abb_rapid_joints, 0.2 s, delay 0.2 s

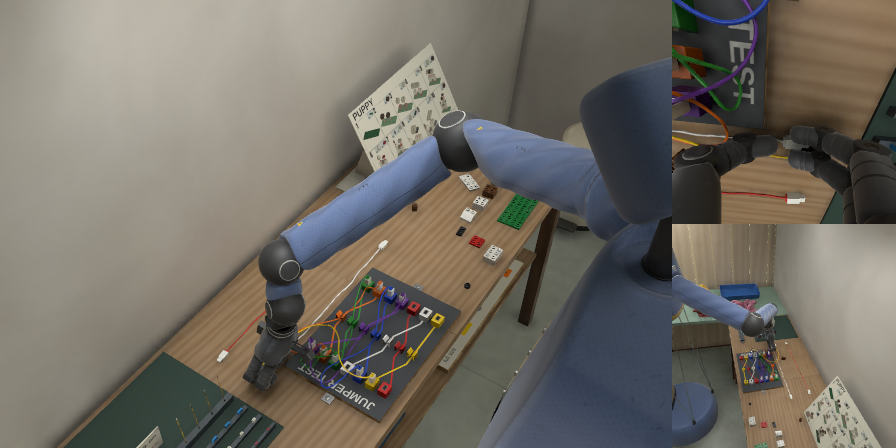R joints 69 21 -101 93 -64 -31 56, 731 6 5, 21 4 -98, -19 98 0, 12, tips 0 -19 158, 15 16 159, -15 16 158. Torso joints 845. Base. Camera -80 654 1445, 49 -52 -69, -73 -68 -1
MoveAbsJ [69.3,21.5,-101.5,92.5,-64.2,-30.7,55.8], vmax, fine, tool0;
g_MoveTo 11.8;
Set_thumb [0.0,-18.7,158.4];
Set_index [15.2,15.7,158.9];
Set_middle [-15.2,15.6,158.1];
Set_torso [844.6];
Set_base [0.0,0.0,0.0];

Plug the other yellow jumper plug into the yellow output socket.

MoveAbsJ [69.2,21.4,-101.4,92.3,-64.6,-30.1,55.9], vmax, fine, tool0;
g_MoveTo 15.3;
Set_thumb [0.0,-18.7,158.8];
Set_index [15.2,19.1,162.2];
Set_middle [-15.2,19.6,162.5];
